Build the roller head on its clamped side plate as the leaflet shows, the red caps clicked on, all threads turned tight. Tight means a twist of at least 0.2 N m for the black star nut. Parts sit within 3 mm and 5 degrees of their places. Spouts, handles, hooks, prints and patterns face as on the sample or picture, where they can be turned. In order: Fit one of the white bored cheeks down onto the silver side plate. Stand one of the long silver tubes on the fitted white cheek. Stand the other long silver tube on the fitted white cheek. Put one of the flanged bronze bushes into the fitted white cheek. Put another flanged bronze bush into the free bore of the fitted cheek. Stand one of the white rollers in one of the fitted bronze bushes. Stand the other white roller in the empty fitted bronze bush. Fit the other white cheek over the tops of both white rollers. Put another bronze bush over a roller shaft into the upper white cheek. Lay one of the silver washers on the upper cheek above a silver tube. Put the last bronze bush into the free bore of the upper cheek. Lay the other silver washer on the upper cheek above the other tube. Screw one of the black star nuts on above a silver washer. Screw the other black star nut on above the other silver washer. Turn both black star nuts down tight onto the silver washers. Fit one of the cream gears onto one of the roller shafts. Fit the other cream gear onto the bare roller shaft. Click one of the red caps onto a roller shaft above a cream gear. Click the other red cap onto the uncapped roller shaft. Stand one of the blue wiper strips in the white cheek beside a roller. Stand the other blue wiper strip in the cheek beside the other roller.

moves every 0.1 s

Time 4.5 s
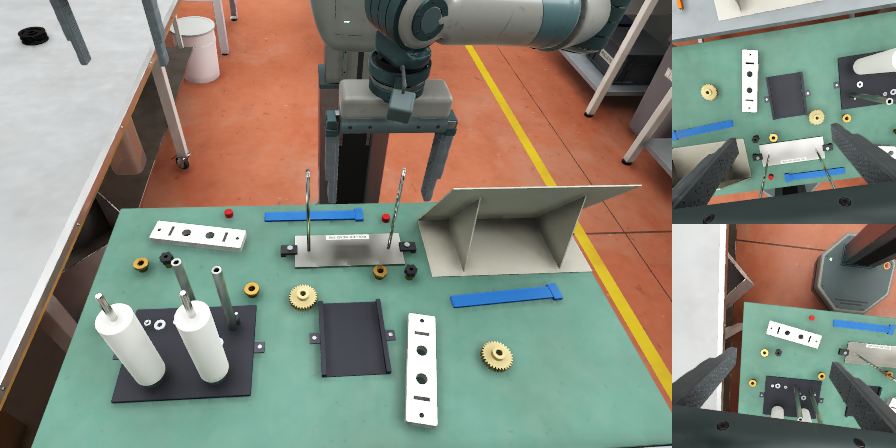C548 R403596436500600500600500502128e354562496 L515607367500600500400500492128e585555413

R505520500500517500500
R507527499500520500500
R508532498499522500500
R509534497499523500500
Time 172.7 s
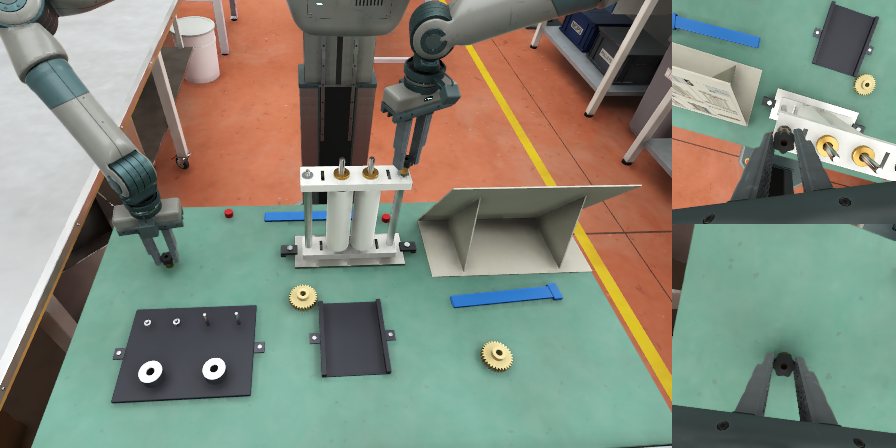C548 R403702405500600501597500525028e358577449 L535637423500600500409500459028e613535427

L501500502500570500500
L501500502500570500500
L501500502500570500500e498501499
L501500502500570500500
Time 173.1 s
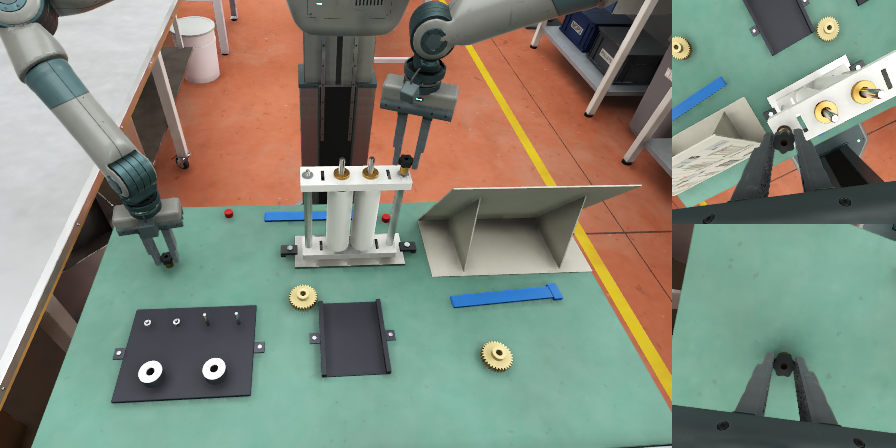C548 R403702405500600501597500525028e358577449 L535637423500600500407500536028e613535427

L501500502500570500500e497499499
L501500502500568500500
L501500502500558500500
L501500502500546500500e500498500
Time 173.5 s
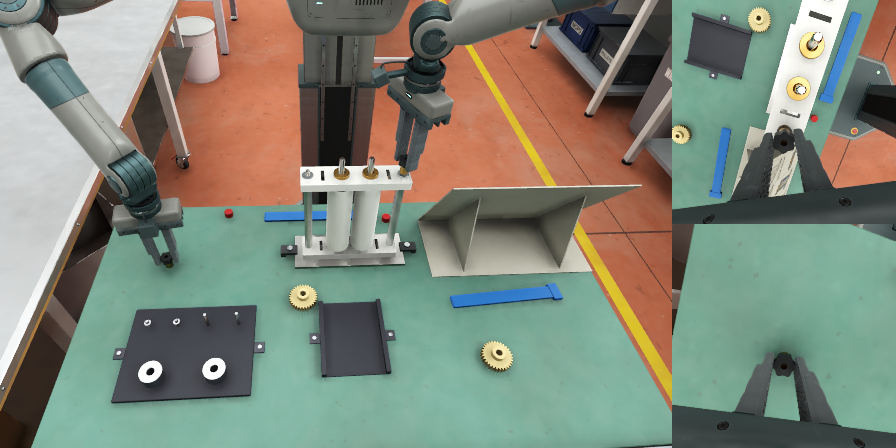C548 R403702405500600501597500525028e358577449 L535637423500600500458500591028e613535427

L501500502500528500500
L501500502500515500500
hold
hold
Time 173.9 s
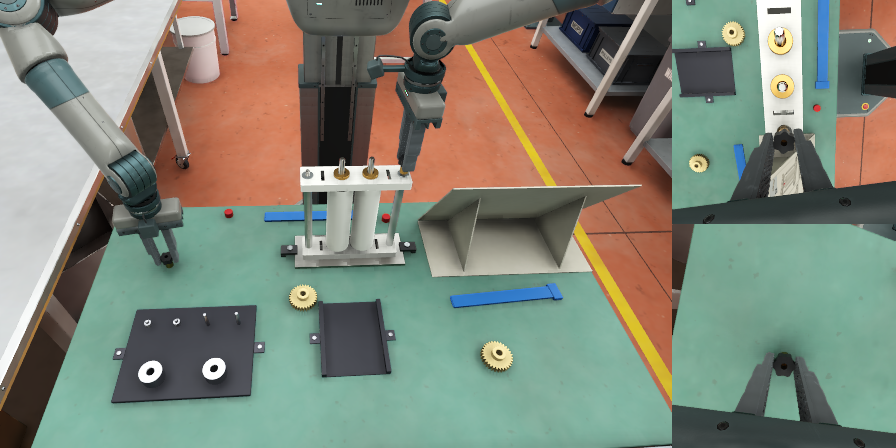C548 R403702405500600501597500525028e358577449 L535637423500600500482500598028e612534427

hold
hold
R501494501
R501487501
R501473501
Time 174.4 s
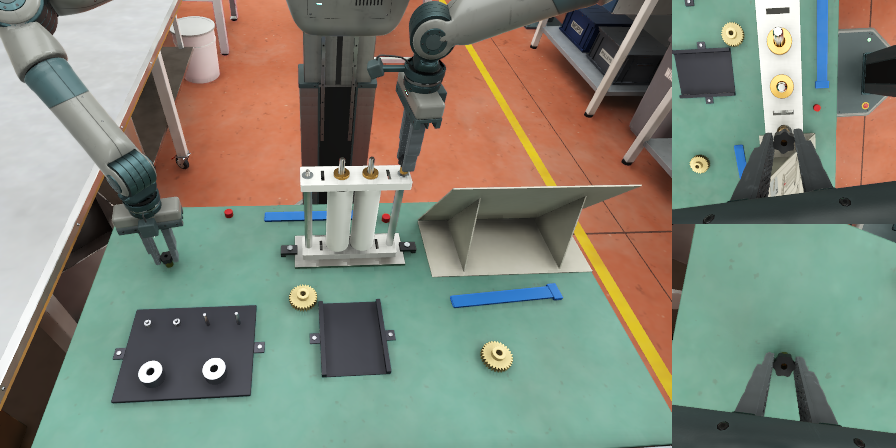C548 R403701405500600501597500525028e357577449 L535637423500600500482500598028e612534427

R502460501500499500500e491480507
R505446501500498500500e489473509
R510438502500496500500
R520435504500493500500
